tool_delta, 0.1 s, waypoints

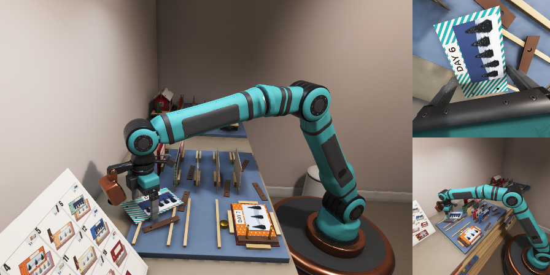R -162 498 643, 0 100 0, 64 0 -77, 110. Base. Camera 532, 2 38 92, 100 -5 0

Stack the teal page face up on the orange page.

R500500500500500500487 B500500500
